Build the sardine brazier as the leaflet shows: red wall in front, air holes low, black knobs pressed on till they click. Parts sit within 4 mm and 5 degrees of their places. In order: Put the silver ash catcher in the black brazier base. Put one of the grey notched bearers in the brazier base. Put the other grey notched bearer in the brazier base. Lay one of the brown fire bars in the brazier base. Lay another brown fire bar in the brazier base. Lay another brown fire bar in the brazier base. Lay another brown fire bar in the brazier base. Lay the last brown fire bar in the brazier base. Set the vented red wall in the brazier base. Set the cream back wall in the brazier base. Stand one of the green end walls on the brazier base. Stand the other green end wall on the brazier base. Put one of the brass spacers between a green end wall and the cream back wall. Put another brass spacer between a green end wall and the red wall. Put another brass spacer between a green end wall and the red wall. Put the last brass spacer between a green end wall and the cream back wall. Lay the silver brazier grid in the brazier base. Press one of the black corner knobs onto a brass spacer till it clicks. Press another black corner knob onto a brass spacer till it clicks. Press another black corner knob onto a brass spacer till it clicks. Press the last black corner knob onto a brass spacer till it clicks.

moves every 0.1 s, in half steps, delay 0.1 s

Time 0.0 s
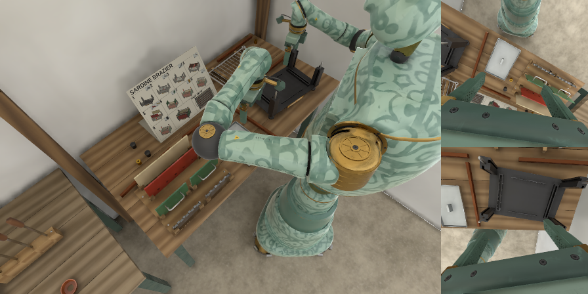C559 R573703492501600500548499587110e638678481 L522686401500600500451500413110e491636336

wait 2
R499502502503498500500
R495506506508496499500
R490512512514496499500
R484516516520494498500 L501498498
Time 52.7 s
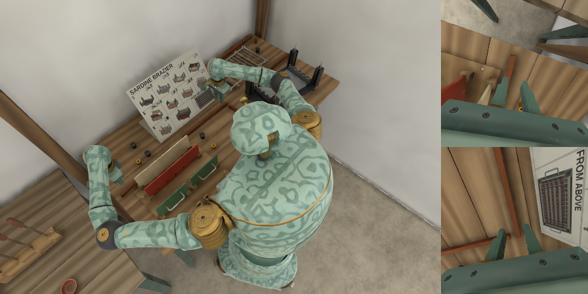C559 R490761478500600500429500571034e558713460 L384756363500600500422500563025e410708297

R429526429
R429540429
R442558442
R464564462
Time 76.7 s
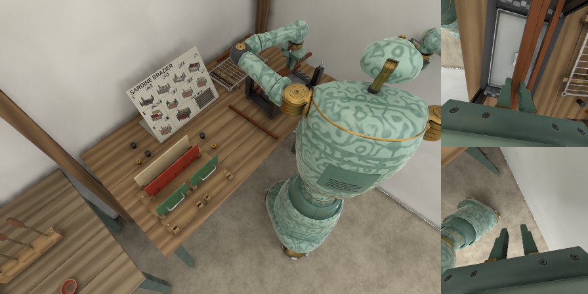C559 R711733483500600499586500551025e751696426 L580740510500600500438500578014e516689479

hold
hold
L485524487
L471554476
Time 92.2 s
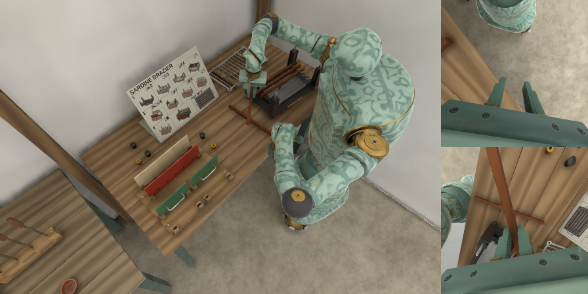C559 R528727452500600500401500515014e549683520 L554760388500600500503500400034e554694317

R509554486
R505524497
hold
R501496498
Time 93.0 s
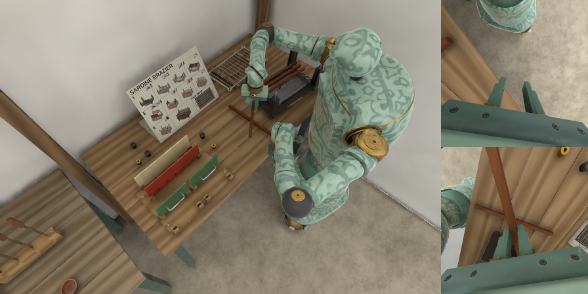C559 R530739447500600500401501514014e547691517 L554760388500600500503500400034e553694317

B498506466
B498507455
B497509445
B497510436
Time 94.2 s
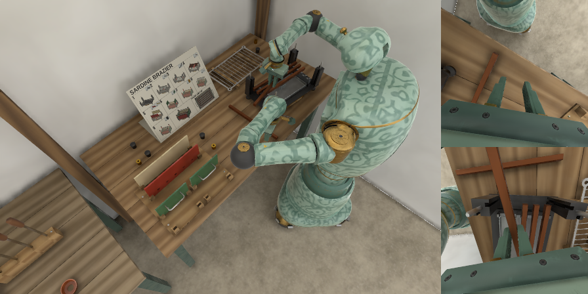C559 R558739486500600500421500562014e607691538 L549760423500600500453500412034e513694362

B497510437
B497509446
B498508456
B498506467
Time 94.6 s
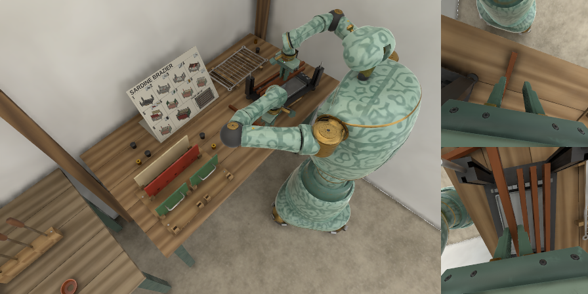C559 R572739495500600500434500575014e631691538 L551760435500600500437500422034e505694382

B499503478
B499501490
hold
hold
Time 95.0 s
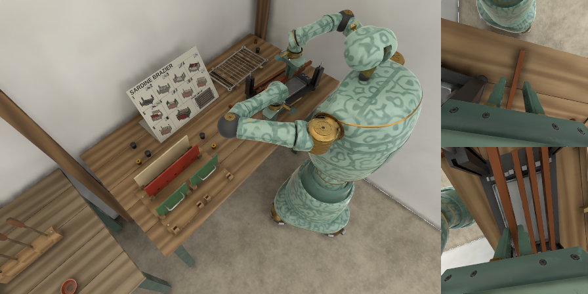C559 R578739498500600500440500580014e639691536 L553760440500600500432500427034e503694390

hold
hold
hold
R510526510500498500500
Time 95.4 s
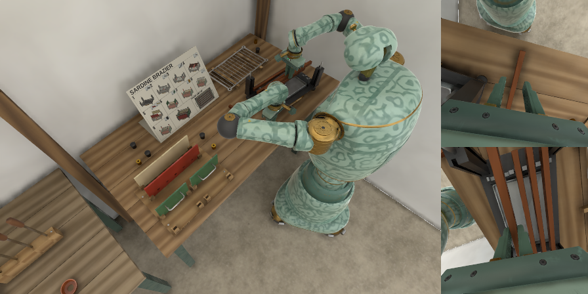C559 R578739498500600500440501580014e639691536 L553760440500600500432500427034e503694390

R515558520
R516576518500498500500
R510570510502498501500
R503552503
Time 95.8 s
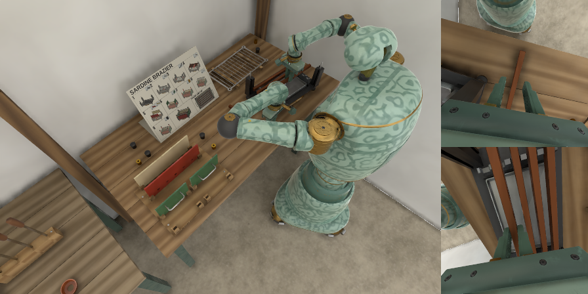C559 R580749501500600499439501579014e642699537 L553760440500600500432500427034e503694390

R501534498
R501514498
hold
hold
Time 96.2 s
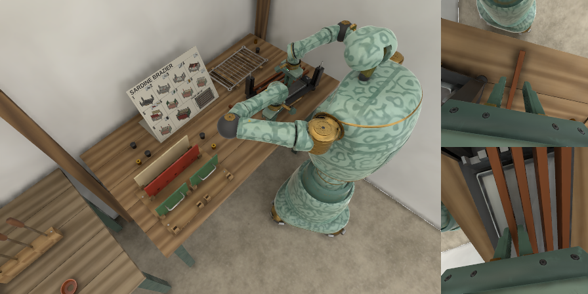C559 R581758502500600500438500579014e644705537 L553760440500600500432500427034e503694390

hold
R501498498
R501504498500500500510
R501502498500500500507
hold
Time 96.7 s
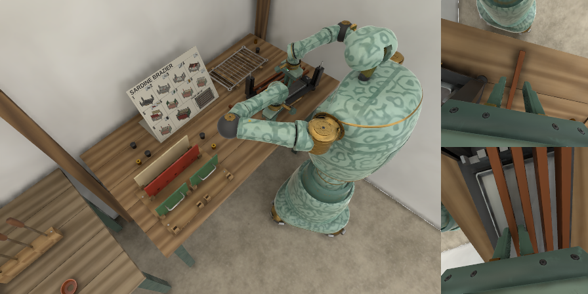C559 R581758502500600500438500579022e644705537 L553760440500600500432500427034e503694390

R500500500
R500496500 L497500503
R501470498 L478504518
R500444503500500500507 L454510537
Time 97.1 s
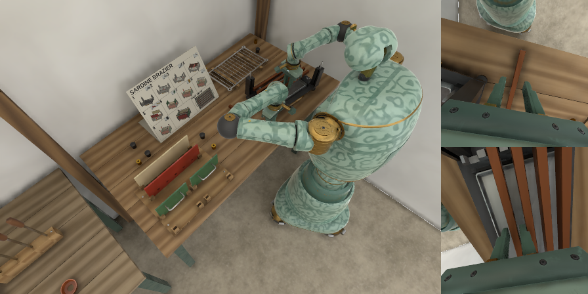C559 R581758502500600500438500579021e644705537 L552760440500600500432500427034e503694390

R488434521500508500500e497460503 L431520555
R476440545500516500500 L421530564501498498500
R460448573500522500500 L430546559
R451456591500524500500 L449560543
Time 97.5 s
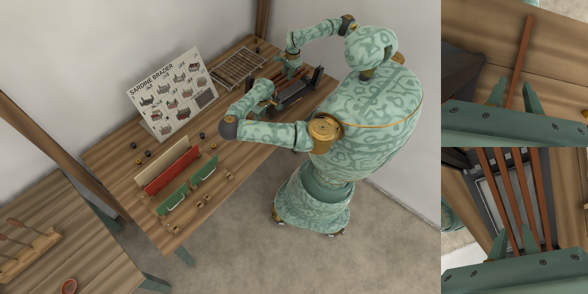C559 R577745508500600500444500583028e643698538 L538765451501600500432500426034e504697390

R444462599500526500500 L474560522
R444466602500526500500 L492548506
R444468602502526501500 L500526500
R448470597502524501500 L501510498502500501500
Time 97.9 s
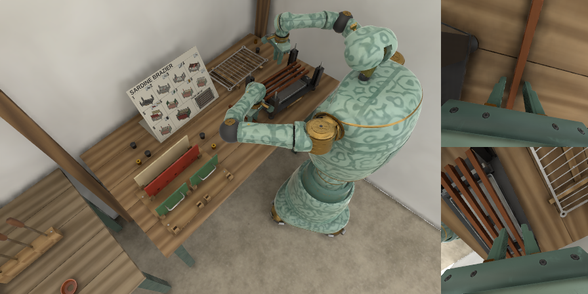C559 R564737531500600499462501593028e636691535 L533777455501600500432500426034e505706392

R457474581502520501500
R468480561502516501500
R483490533
hold
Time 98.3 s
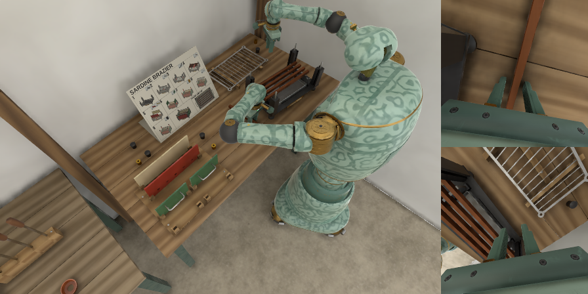C559 R557733544500600499473502596028e628689532 L533777455500600500432500426034e505706392

hold
hold
hold
R500500500
R497500500
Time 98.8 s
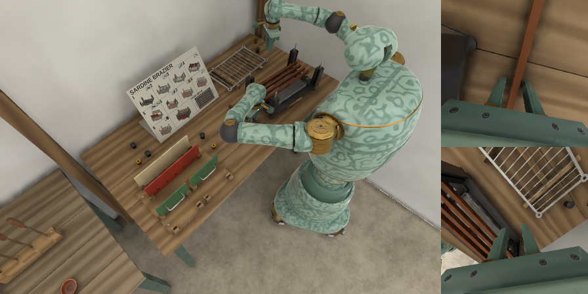C559 R557733544500600499473501596028e627689531 L533777455501600500432501426034e505706392

hold
hold
hold
L501498498500500500466
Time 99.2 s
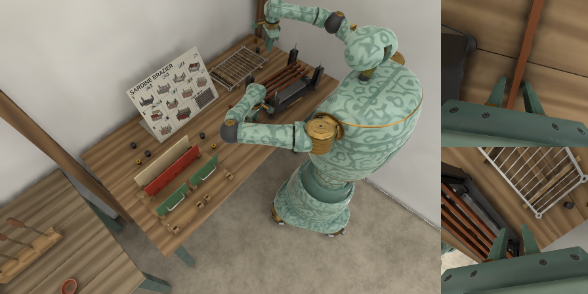C559 R557733544500600499473501596028e627689531 L533777455501600500432500426034e505706392

hold
L500500500
hold
L502494501
L502470501500506500500
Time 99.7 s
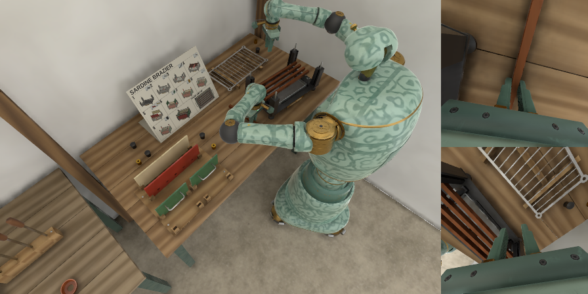C559 R557733544500600499473500596028e627689531 L533777455501600500432500426014e505706392

L502438501500514500500
L501402498502526501500
L504376498502538501500
L504364501500544500500
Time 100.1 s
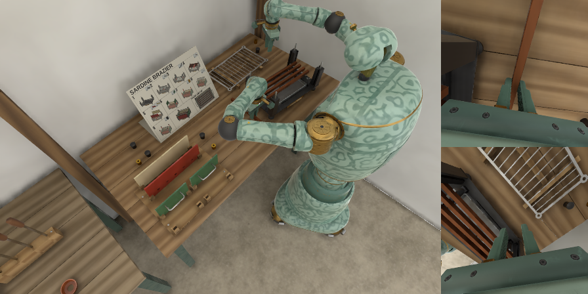C559 R557733544500600499473501596028e627689531 L533760455501600500420501439014e504696391

L509364502499546502500
L516366503499548502500
L526372503502548501500e511434512
L553390508502546501500
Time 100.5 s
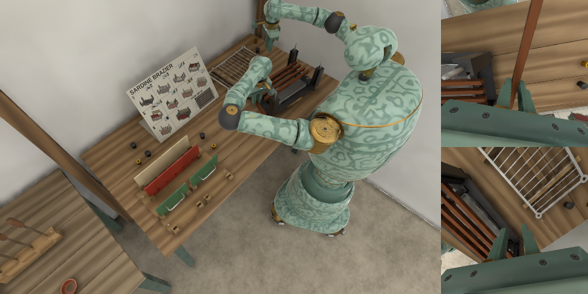C559 R557733544500600499473501596028e627689531 L536734456501600500405500470014e505681392

L582416513500546500500
R503498500 L607444521500548500500
L622464525500548500500
L621474535500546500500
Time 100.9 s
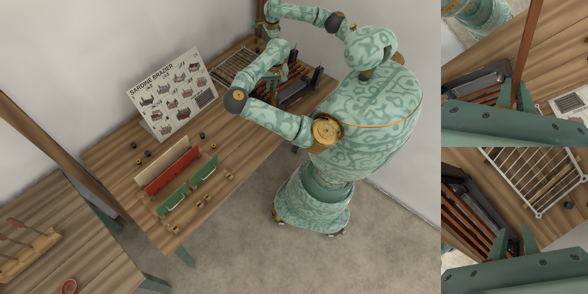C559 R557733544500600499473501596028e627689531 L553722460500600500400500499014e509673401

L616474551500546500500e562486603
L602474571501546498500e570502604
L590474589501548498500
L577474602501548498500
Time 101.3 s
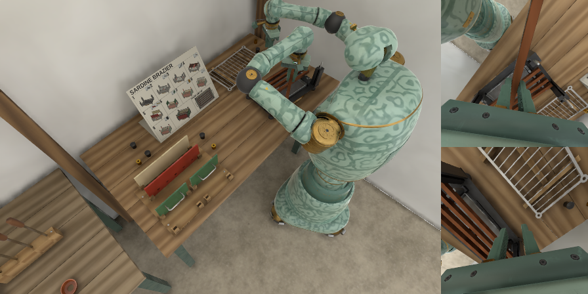C559 R557733544500600499473501596028e627689531 L575717472500600499405500532014e521670422

L566480606503546500500
L554508599503546500500
L543544582503546500500
L526582553503544500500e537596543
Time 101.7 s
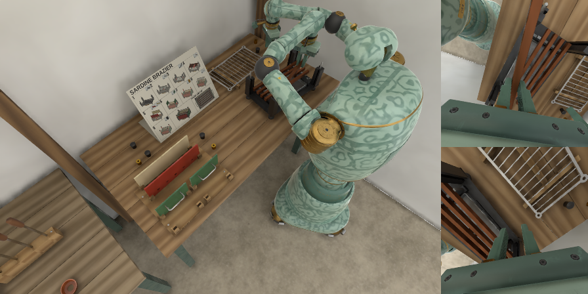C559 R557733544500600499473501596028e627689531 L587717493500600499422501563014e539673440

L512600523503538500500e511606522
L503594505501524498500e499590507
L500568500500510500500
L500536497
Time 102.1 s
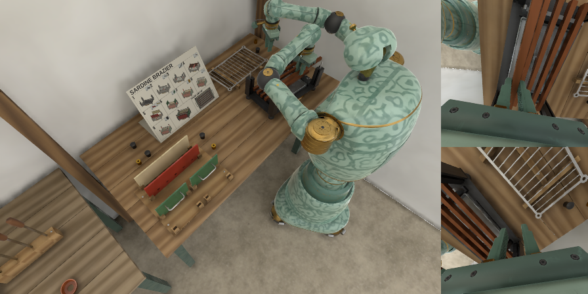C559 R557733544500600499473501596028e627689531 L589738498501600500438501579014e543695446

L498512499
hold
hold
L485522487
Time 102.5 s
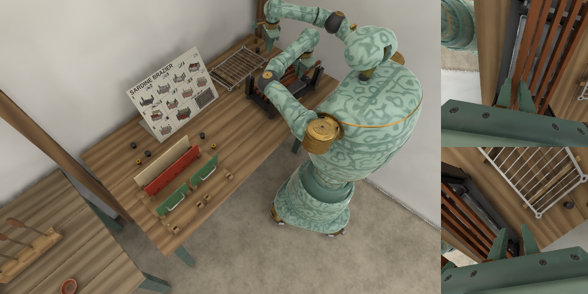C559 R557733544500600499473501596028e627689531 L589740498500600500438500579014e543696445

L471552479
L471572479501500498500
L485570487
L495556493
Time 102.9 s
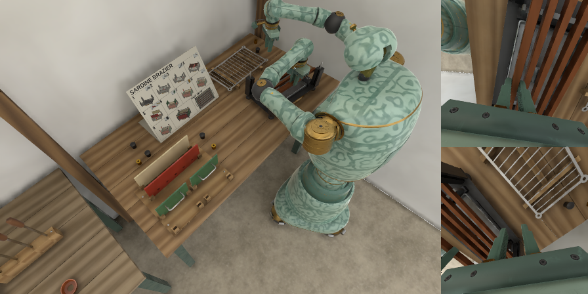C559 R557733544500600499473501596028e627689531 L584752495501600501438500579014e539704442

L500536497
L498514499
L501502498
hold
hold
